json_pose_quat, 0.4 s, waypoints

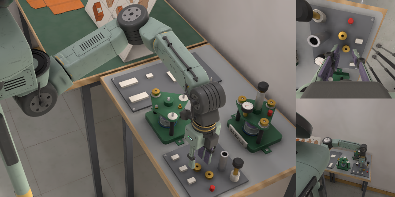R 571 -358 47, 0 0 -100, -99 -10 0, 36. Base. Camera 64 -927 1005, 37 62 -69, 86 -50 1
{"arm": {"position": [0.571, -0.358, 0.047], "rotation": [0.001, -0.742, 0.670, 0.001], "gripper": 0.036}, "base": [0.000, 0.000, 0.000]}

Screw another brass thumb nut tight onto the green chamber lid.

{"arm": {"position": [0.570, -0.359, 0.023], "rotation": [0.001, -0.762, 0.648, 0.000]}}
